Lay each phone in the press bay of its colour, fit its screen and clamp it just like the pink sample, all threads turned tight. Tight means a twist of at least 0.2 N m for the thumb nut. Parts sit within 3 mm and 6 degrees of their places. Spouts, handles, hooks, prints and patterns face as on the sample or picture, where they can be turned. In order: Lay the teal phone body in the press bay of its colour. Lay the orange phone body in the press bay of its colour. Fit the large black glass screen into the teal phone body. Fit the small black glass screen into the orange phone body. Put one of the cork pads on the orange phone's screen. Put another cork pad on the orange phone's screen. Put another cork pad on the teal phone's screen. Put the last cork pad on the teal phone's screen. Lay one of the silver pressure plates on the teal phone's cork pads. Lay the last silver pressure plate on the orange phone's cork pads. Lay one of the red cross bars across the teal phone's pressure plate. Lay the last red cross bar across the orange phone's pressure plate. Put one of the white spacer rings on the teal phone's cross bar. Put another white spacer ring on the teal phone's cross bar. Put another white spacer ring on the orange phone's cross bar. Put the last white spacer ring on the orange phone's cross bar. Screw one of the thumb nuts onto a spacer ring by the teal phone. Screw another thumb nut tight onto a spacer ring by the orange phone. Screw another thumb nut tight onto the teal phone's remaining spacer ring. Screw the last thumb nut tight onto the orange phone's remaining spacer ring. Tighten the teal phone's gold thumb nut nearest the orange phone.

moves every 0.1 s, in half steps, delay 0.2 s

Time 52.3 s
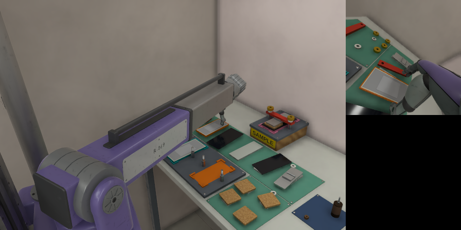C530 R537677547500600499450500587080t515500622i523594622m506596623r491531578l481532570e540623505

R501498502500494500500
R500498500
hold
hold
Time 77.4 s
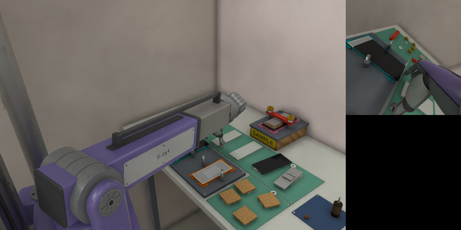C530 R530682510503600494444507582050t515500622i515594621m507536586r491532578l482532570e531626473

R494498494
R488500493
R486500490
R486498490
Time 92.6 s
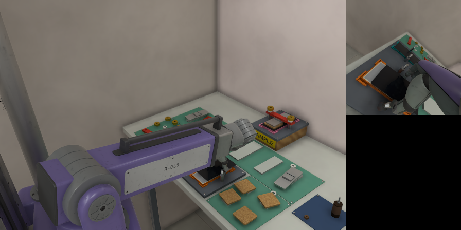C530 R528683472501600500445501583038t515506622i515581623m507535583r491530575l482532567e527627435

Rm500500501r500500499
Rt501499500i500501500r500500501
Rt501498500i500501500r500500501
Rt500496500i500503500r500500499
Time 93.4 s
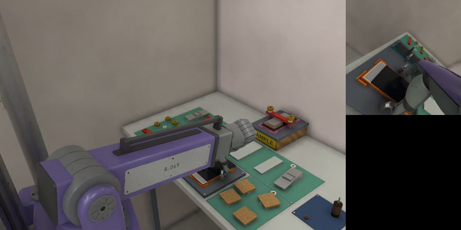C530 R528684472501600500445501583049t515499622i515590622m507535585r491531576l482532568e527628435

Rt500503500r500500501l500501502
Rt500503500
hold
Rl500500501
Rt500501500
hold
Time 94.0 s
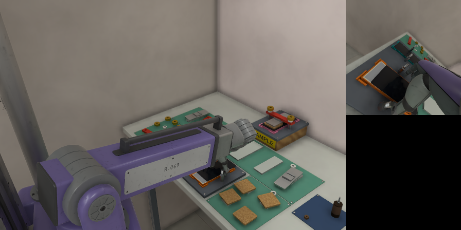C530 R528684472501600500445501583047t515503622i515592621m507536586r491531578l482532570e527628435

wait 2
R502496496
R515484497498500501500
R533474500497500499500
R563478501496500498500
R585486501
R585498501496500498500
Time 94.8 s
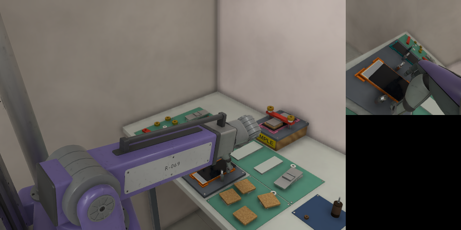C530 R532680472501600498445502583047t515503622i515592621m507536586r491531578l482532570e530625436

R568504501
R542508498498500497500
R523508499498500497500
R509506499498500497500
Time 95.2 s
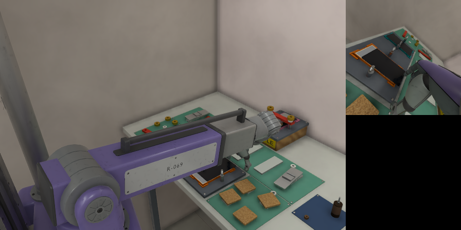C530 R548680473502600496445504583047t515503622i515592621m507536586r491531578l482532570e545625439

R504504499496500498500
hold
hold
hold
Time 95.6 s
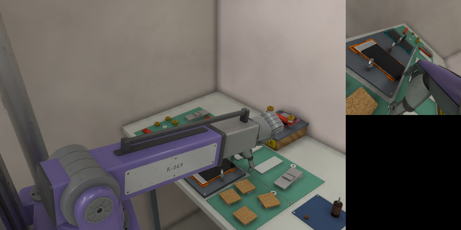C530 R551682473503600494445507583047t515503622i515592621m507536586r491531578l482532570e547626440

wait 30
R494498494
R489498491
R486500490
R486500490
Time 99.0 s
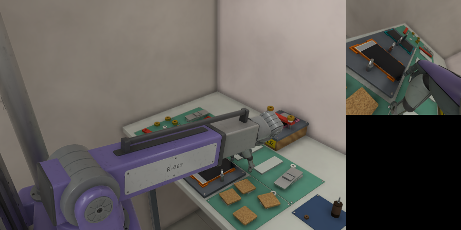C530 R550682472504600494445507583047t515503622i515592621m507536586r491531578l482532570e547625440

R486500490
R485500488
R486500490
R488500489
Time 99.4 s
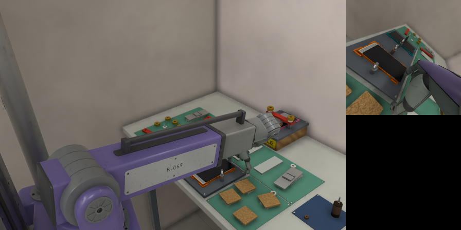C530 R547682471504600494445507583047t515503622i515592621m507536586r491531578l482532570e544626438

R492500491i501500500
R493498493
R496494498
R499492498
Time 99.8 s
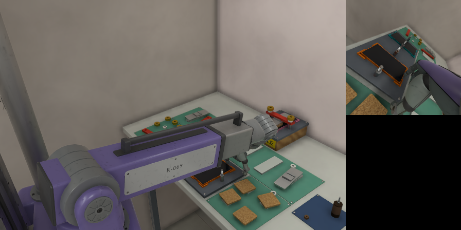C530 R545683469504600494445507583047t515503622i515592621m507536586r491531578l482532570e542626437

R501492497
hold
hold
hold
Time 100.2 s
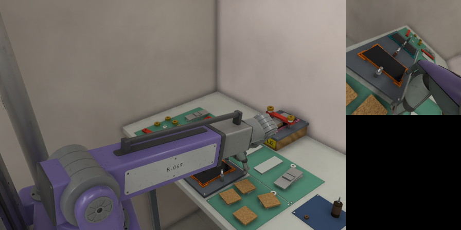C530 R545682469504600494445507583047t515503622i516592621m507536586r491531578l482532570e541625437

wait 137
R501484487501502502500i499494501
R504472473504506502500t500504500
R511472445504512502500
R516482422503518501500t500504500
R515492421503518501500t500503500
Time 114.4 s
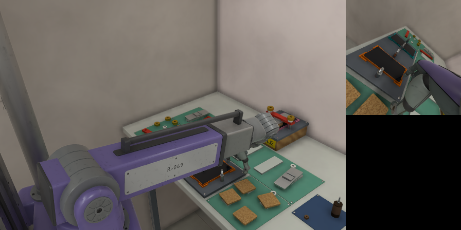C530 R545679467503600495446506584043t515503622i515587622m507536586r491531578l482532570e542623434

R512500435504514502500
R511504455504508502500
R506502472503506501500t500501500
R503500483503504501500
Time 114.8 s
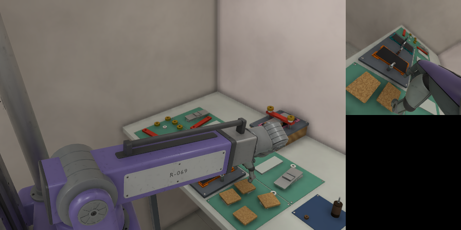C530 R548677452501600497456503590038t515508622i515586622m507536586r491531578l482532570e541622418

R501500490
R501500494501500502500
hold
hold
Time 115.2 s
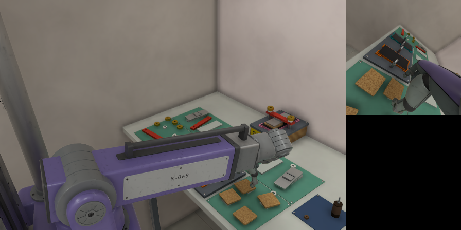C530 R549678448500600499459501591037t515509622i515586622m507536586r491531578l482532570e542623414

hold
R499512498
R501524497
R501530497
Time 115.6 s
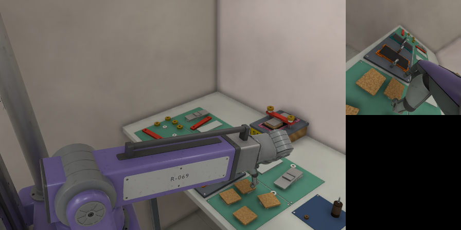C530 R549678448500600500459500591037t515509622i515586622m507536586r491531578l482532570e542623414

R499530498i500493501
R499524498t500503500i500490501
R499516498i500492500
R499508498t500503500i500499500
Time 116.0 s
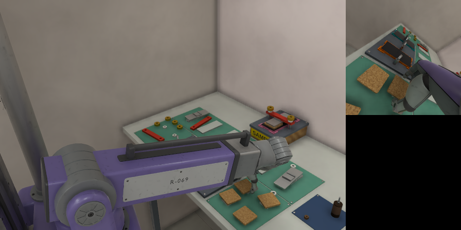C530 R549684448499600500459500591035t515509622i515582623m507536586r491531578l482532570e542628414

R499502498t500502500i500502500
Rt500503500
Rt500504500
Rt500505500i500501500
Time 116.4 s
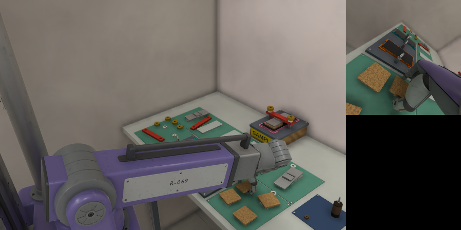C530 R549686448500600500459500591030t515513622i515579623m507536586r491531578l482532570e542630414

hold
hold
hold
Ri500505500
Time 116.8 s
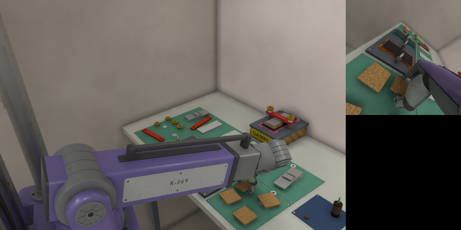C530 R549686448500600500459500591026t515517622i515580623m507536586r491531578l482532570e542630414

hold
Rt500502500
Rt500498500
Rt500503499i500496500m500500499r500499498l501500499
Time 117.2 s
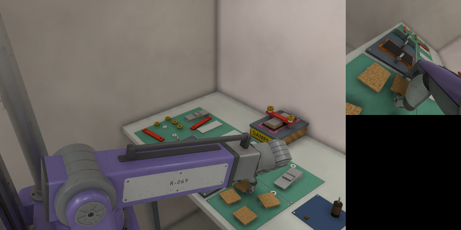C530 R549686448500600500459500591027t515518622i515584623m507536586r491531578l482532570e542630414

Rt500504499i500494501m500498496r500499496l501499496
hold
Rt500504499i500497500m500498496r500499496l501499496
Rm500498496r500499496l501499496
